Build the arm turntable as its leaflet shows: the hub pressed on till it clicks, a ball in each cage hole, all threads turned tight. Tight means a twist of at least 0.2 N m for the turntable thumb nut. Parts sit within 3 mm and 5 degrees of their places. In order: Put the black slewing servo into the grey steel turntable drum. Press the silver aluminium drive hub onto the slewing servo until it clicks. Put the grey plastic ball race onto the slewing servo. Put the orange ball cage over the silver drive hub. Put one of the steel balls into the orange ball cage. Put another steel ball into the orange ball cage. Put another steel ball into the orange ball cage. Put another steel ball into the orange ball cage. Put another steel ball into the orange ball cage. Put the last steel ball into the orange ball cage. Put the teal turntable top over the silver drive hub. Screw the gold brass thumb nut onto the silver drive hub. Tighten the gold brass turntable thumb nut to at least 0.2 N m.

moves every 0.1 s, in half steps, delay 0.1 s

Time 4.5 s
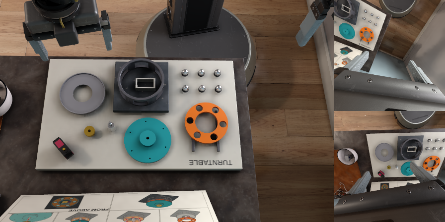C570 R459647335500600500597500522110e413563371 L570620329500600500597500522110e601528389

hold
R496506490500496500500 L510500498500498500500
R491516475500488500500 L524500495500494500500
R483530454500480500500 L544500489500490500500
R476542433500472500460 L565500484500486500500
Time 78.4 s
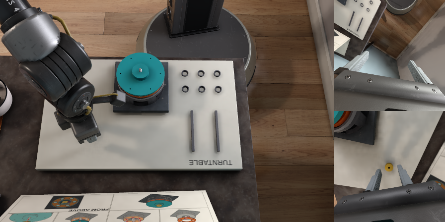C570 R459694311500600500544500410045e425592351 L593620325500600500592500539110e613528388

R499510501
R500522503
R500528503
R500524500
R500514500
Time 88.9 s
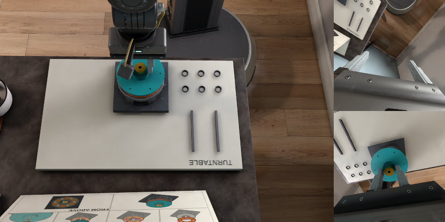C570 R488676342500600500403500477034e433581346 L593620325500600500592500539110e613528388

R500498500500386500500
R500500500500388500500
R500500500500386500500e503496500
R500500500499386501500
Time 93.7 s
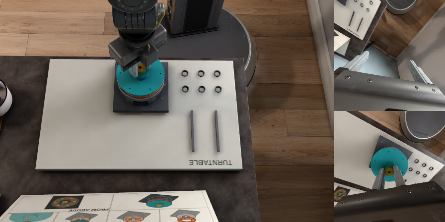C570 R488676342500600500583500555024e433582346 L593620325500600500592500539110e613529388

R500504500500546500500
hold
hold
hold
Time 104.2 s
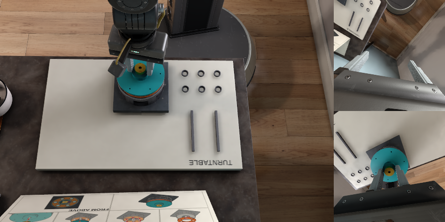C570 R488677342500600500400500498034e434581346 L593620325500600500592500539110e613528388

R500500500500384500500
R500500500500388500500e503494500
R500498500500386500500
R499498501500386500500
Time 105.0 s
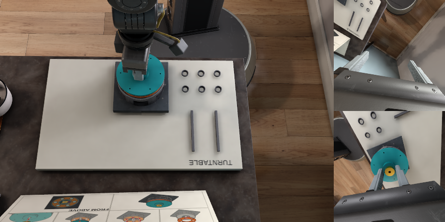C570 R488677342500600500510500400034e434580346 L593620325500600500592500539110e613528388

R501500501500386500500
R500500500500388500500e503494500
R500500500500386500500
R500498500500394500500
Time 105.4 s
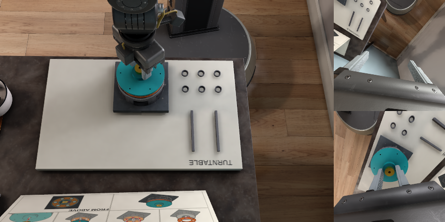C570 R488677342500600500579500439034e434580346 L593620325500600500592500539110e613529388

R500498500500430500500
R500500500
hold
R500500500499500501466
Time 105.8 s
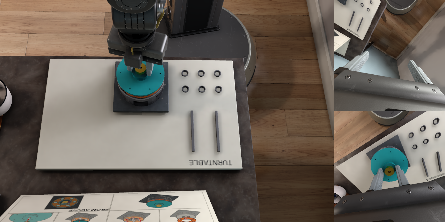C570 R488676342500600500597500476034e434580346 L593620325500600500592500539110e613528388

hold
R501500501500500500500
hold
R500500500500508500500
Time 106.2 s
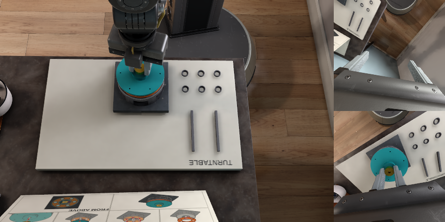C570 R488676342500600499597500477024e434580346 L593620325500600500592500539110e613528388

R500500500500546500500
R500502500500588500500e497498500
R500502500500610500500
R500502500499614499500
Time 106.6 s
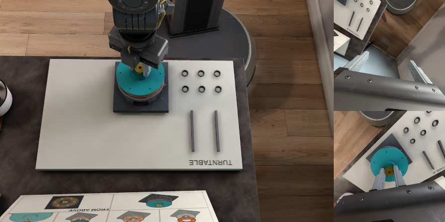C570 R488677342500600500579500439024e434580346 L593620325500600500592500539110e613529388

R500502500499614499500e500502500
R500502500499614499500
R500502500500614500500
R500502500500614500500
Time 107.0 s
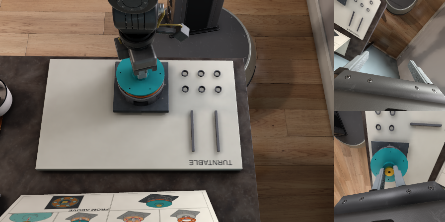C570 R488677342500600500509500400024e434581346 L593620325500600500592500539110e613528388

R500502500500614500500e500500500
R500502500499612499500
R500502500499614499500
R500502500500614500500e497502500
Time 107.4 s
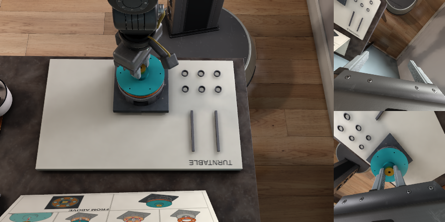C570 R488677342500600500433500425024e434581346 L593620325500600500592500539110e613528388

R500502500500614500500
R499502501500612500500
R499502501500614500500e500500500
R500502500500614500500
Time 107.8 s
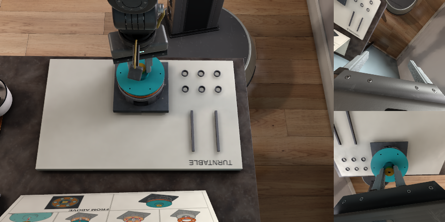C570 R488677342500600499400500498024e433582346 L593620325500600500592500539110e613528388

R500502500500614500500
R500502500500614500500
R500502500500614500500e501500499
R500502500500614500500
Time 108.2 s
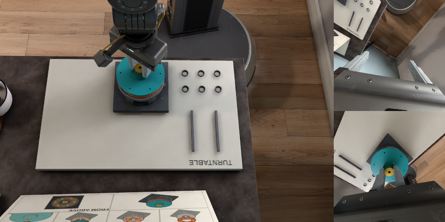C570 R488677342500600499431500572024e434582346 L593620325500600500592500539110e613528388

R500502500500614500500
R500502500500614500500
R500502500500614500500e497500500
R500502500500614500500
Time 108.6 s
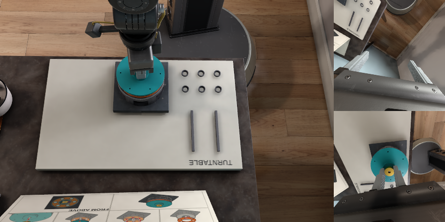C570 R488677342500600500506500600024e434583346 L593620325500600500592500539110e613528388

R500502500500614500500
R500502500500614500500e497502500
R500502500499614499500
R500502500499606499500
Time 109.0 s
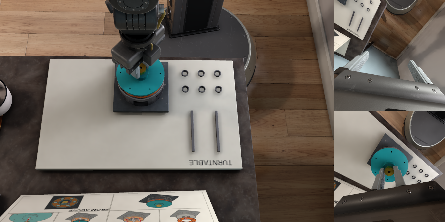C570 R488677342500600500570500571024e433583346 L593620325500600500592500539110e613529388

R500502500500568500500
Re501496499
R500502500500504500500
hold
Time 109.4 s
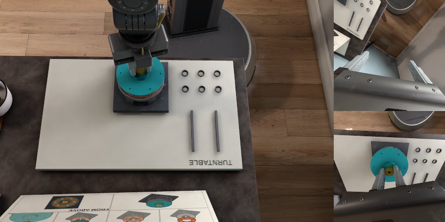C570 R488677342500600500596500528024e433583346 L593620325500600500592500539110e613528388

hold
R500502500500500500510
hold
hold
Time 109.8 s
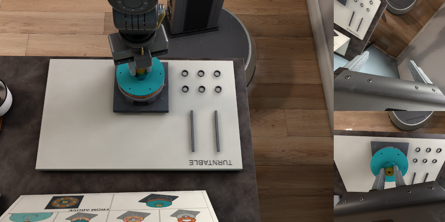C570 R488677342500600500596500528031e433583346 L593620325500600500592500539110e613529388

hold
R499500501500476500500
R499500501500432500500
R500500500500400500500
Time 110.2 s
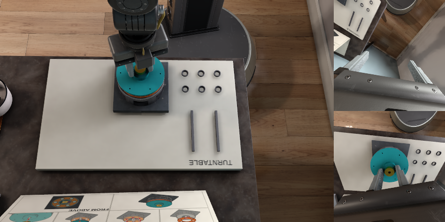C570 R488677342500600500592500539034e433583346 L593620325500600500592500539110e613529388

R500498500500390500500e503494500
R500498500500388500500
R501498501500388500500
R501500501500390500500e500498500
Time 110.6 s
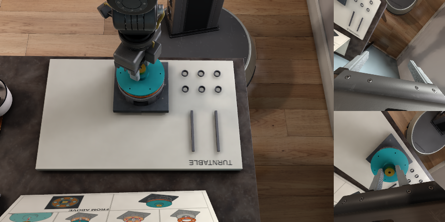C570 R488677342500600500527500596034e433583346 L593620325500600500592500539110e613528388

R500500500500388500500
R500500500500388500500
R500500500500388500500e500496500
R500500500499390501500
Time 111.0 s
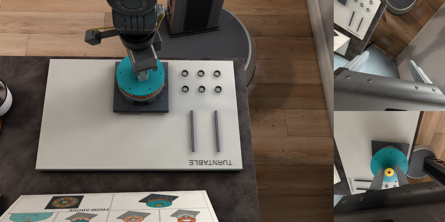C570 R488677342500600500450500587034e433582346 L593620325500600500592500539110e613529388

R501498499499388501500
R500498500500390500500e503496500
R500500500500390500500
R500500500500388500500
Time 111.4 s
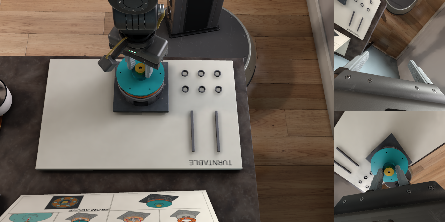C570 R488677342500600500403500524034e434582346 L593620325500600500592500539110e613528388

R499500501500388500500
R500498500500390500500e499494501
R501500501500390500500
R501500501500388500500
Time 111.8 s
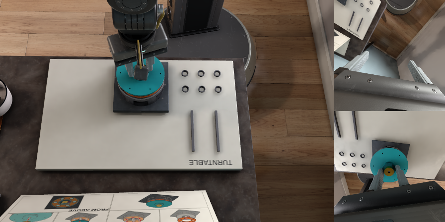C570 R488677342500600500410500456034e434582346 L593620325500600500592500539110e613529388

R500500500500388500500e503496500
R499500499500388500500
R500498500500390500500
R501500501500412500500
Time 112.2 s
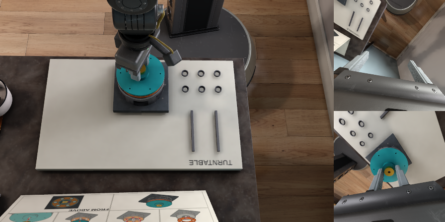C570 R488677342500600500479500402034e434581346 L593620325500600500592500539110e613528388

R500500500500456500500
R500500500500488500500
hold
R500498500500500500466
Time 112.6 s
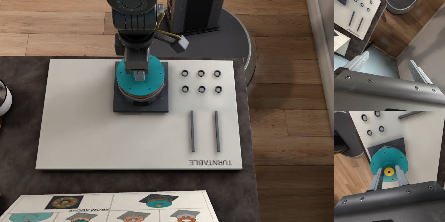C570 R488677342500600500499500400034e434581346 L593620325500600500592500539110e613528388

hold
R500500500
hold
R501500501500524500500
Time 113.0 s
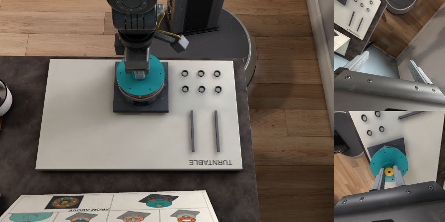C570 R488677342500600500499500400024e434581346 L593620325500600500592500539110e613528388

R501502501500562500500e504498498
R500502500500592500500
R500502500500604500500
R500502500500604500500
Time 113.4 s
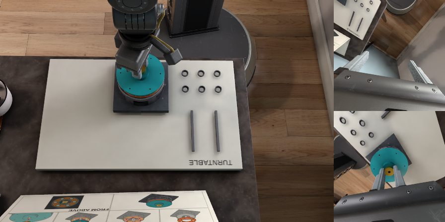C570 R488677342500600500446500416024e434581346 L593620325500600500592500539110e613529388

R500502500500604500500e501500499
R500502500500606500500
R500502500500604500500
R500502500500604500500e500502500
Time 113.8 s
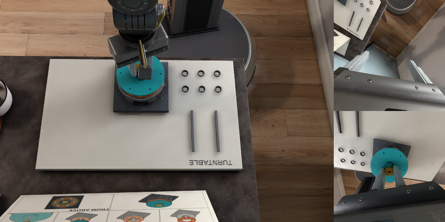C570 R488677342500600500403500476024e434582346 L593620325500600500592500539110e613528388

R500502500500604500500
R500502500500604500500
R500502500499604499500e496502502
R500504500499604499500
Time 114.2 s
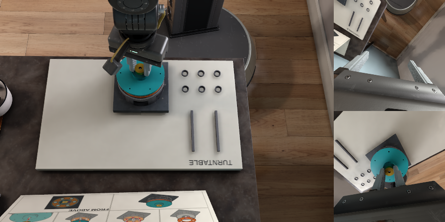C570 R488677342500600500413500548024e434582346 L593620325500600500592500539110e613528388

R500504500500604500500
R500504500500606500500e501502499
R500504500500604500500
R500504500500604500500
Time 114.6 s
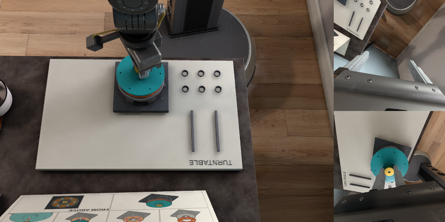C570 R488677342500600499460500592024e434582346 L593620325500600500592500539110e613528388

R500502500500606500500
R499502501500584500500e497500500
R499502501500542500500
hold
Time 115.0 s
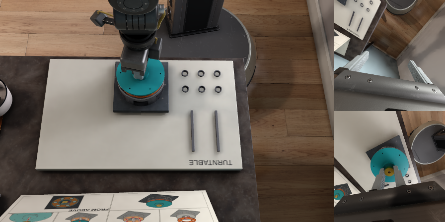C570 R488677342500600500523501597024e434583346 L593620325500600500592500539110e613528388

R500500500
hold
R500500500500508500500
R500500500500540500500
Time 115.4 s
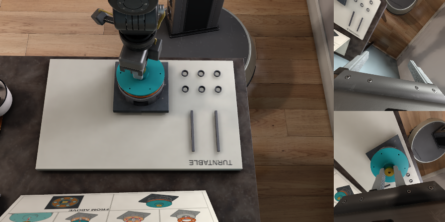C570 R488677342500600500526500597024e434583346 L593620325500600500592500539110e613528388

R500500500500574500500
R500500500500592500500e500498500
R500500500499590499500
R500500500499560499500
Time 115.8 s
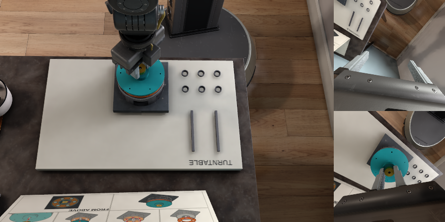C570 R488677342500600500574500567025e433583346 L593620325500600500592500539110e613528388

R500500500500524500500
hold
hold
R500500500500500500510
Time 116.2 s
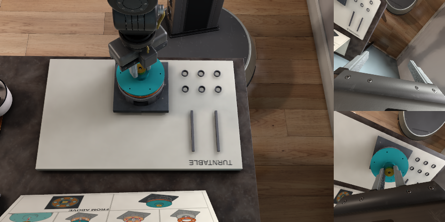C570 R488677342500600500581500559024e433583346 L593620325500600500592500539110e613528388

hold
hold
hold
R501500501500494500500
R501500501500462500500
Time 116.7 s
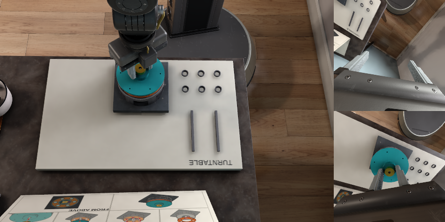C570 R488677342500600500581500559034e433583346 L593620325500600500592500539110e613528388

R500500500500426500500
R500500500500408500500e500494500
R500498500500404500500
R500498500500404500500
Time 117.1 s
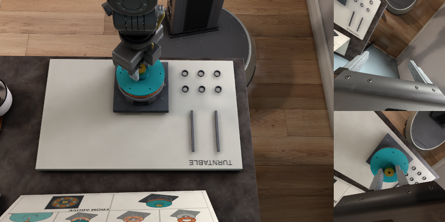C570 R488677342500600500541500591034e433583346 L593620325500600500592500539110e613528388

R500498500500404500500
R500500500500404500500e503496500
R500500500499402501500
R501500501499404501500
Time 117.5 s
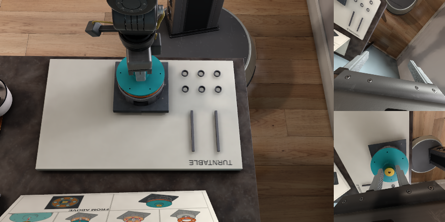C570 R488677342500600500473500596034e434582346 L593620325500600500592500539110e613529388

R501498501500404500500
R500498500500404500500e503496500
R499500499500410500500
R500500500500442500500
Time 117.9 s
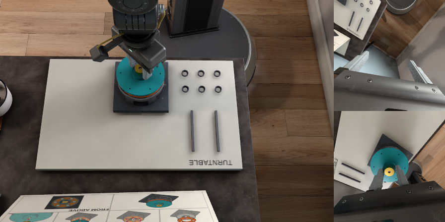C570 R488677342500600499418500557034e434582346 L593620325500600500592500539110e613528388

R500500500500478500500
R500498500500496500500
R500500500500500500466
hold
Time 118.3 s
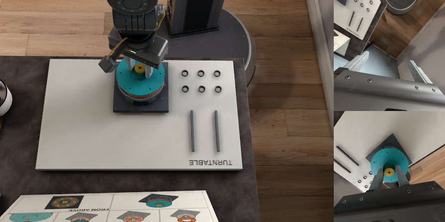C570 R488677342500600500409500541034e434582346 L593620325500600500592500539110e613528388

hold
hold
hold
hold
R500500500500506500500
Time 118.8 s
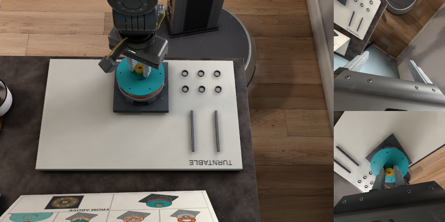C570 R488677342500600500409500541024e434582346 L593620325500600500592500539110e613528388

R500500500500538500500
R501500501500574500500
R500500503500594500500e500498500
R500500500500598500500
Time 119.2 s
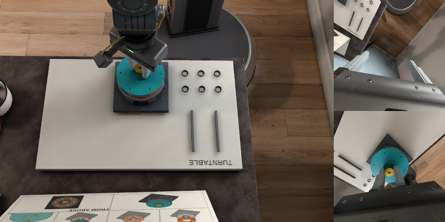C570 R488677342500600500428500569025e434582346 L593620325500600500592500539110e613528388

R500500500500598500500
R500500500500598500500
R500500500500600500500e500498500
R499500501500592500500
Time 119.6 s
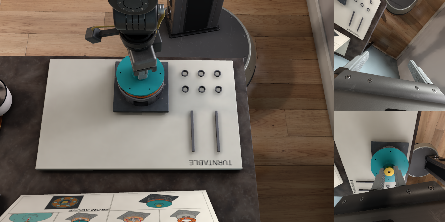C570 R488677342500600500489500599025e434583346 L593620325500600500592500539110e613528388

R500500500500560500500
hold
R500500500
hold
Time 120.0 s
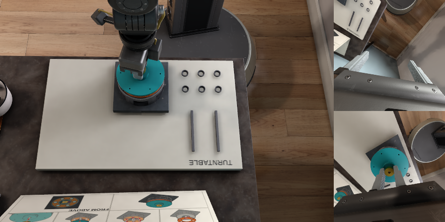C570 R488677342500600500524500597024e434583346 L593620325500600500592500539110e613528388

hold
R500500500500540500500
R500500500500578500500
R500500500500596500500e500498500
R500500500500598500500
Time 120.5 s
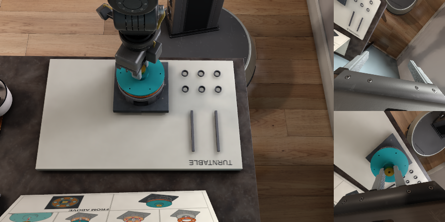C570 R488677342500600500556500583024e433583346 L593620325500600500592500539110e613529388

R500500500500598500500
R500500500500592500500
R499500501500558500500
R500500500499524499500
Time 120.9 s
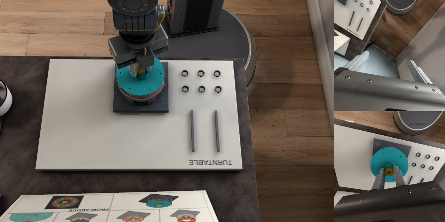C570 R488677342500600500595500532024e433584346 L593620325500600500592500539110e613529388

hold
R500500500
hold
R500500500500502500510
hold
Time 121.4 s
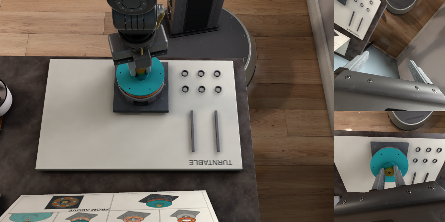C570 R488677342500600499596500527024e433584346 L593620325500600500592500539110e613529388

hold
hold
R500500500500480500500e507492498
R500500500500446500500
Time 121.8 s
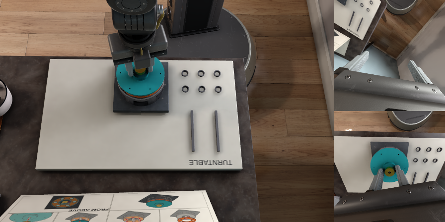C570 R488677342500600500595500531034e433584346 L593620325500600500592500539110e613528388

R500498500500420500500
R501500501500412500500
R501500501499412501500
R500500500499412501500e504494498
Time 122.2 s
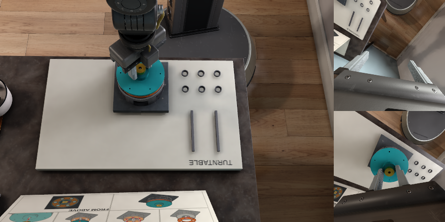C570 R488677342500600499561500579034e433584346 L593620325500600500592500539110e613528388

R500498500500410500500
R500498500501410501500
R500498500500430500500
R500500500500466500500
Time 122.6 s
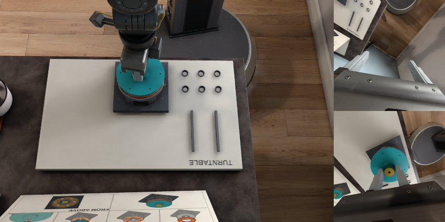C570 R488677342500600500505500600034e433583346 L593620325500600500592500539110e613528388

R499500501500490500500
hold
R500500500500500500466
hold
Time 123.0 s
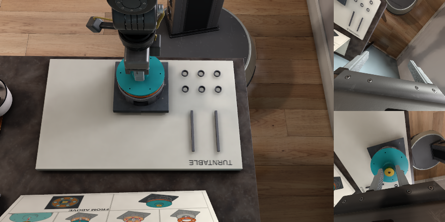C570 R488677342500600500501500600034e433583346 L593620325500600500592500539110e613528388

hold
hold
hold
hold
R501500501500516500500
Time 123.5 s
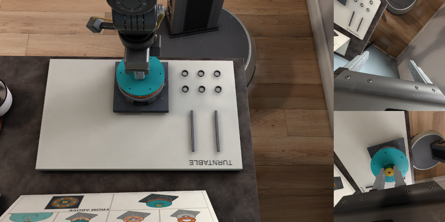C570 R488677342500600500501500600023e433583346 L593620325500600500592500539110e613528388

R501500501500542500500
R500502500500546500500e504496498
R499502501500528500500
hold
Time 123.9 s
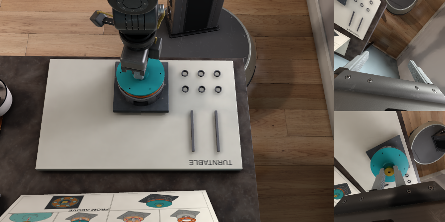C570 R488677342500600500523500597024e434582346 L593620325500600500592500539110e613528388

hold
hold
R500502500500528500500
R500500500500550500500
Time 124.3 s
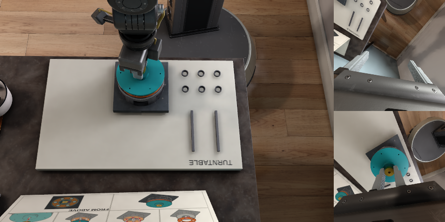C570 R488677342500600499527501596024e433583346 L593620325500600500592500539110e613528388

R500500500500540500500
hold
hold
hold
